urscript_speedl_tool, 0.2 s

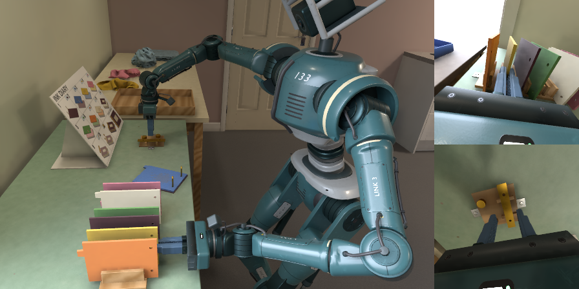R -242 542 1182, -1 100 0, 12 0 -99, 40. L -114 541 544, -99 0 -13, -13 0 99, 4. Base. Camera 604, 2 45 89, 100 -5 0

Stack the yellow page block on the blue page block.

speedl(in_tool([0.000, 0.000, 0.000, 0.00, 0.00, 0.00]), a=5) # right
rq_move(161) # right
speedl(in_tool([0.059, 0.000, -0.008, 0.00, 0.00, 0.00]), a=5) # left
rq_move(255) # left
set_base([0.000, 0.000, 0.00])
